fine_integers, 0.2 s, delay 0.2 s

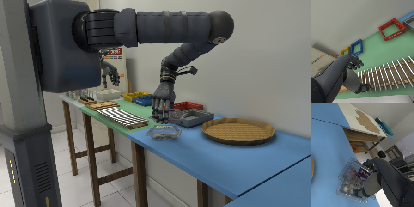R 320 -242 95, 0 0 -100, -93 -37 0, 76, tips 15 3 125, 21 95 125, 4 93 126, -12 95 121, -28 92 108. L 420 220 184, 0 0 -100, -100 0 0, 60, tips 15 -10 124, 21 -84 125, 4 -84 125, -12 -85 122, -27 -87 109. Camera -387 -807 352, 73 65 -22, 66 -75 -5
31964,-24187,9480,25923,-17657,6,7579,1521,317,12451,2077,9528,12550,392,9263,12562,-1217,9503,12126,-2760,9155,10839,42011,21992,18442,22229,-22174,-10,5966,1509,-973,12428,2096,-8445,12546,408,-8434,12539,-1242,-8527,12166,-2748,-8690,10878

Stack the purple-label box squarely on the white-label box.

32889,-21577,7897,26778,-16364,-25,6092,1465,1283,12476,2076,8930,12591,388,9194,12562,-1183,9135,12146,-2754,9232,10770,42005,21974,18476,22227,-22174,2,5967,1520,-944,12429,2093,-8463,12546,405,-8419,12536,-1245,-8511,12165,-2748,-8694,10876
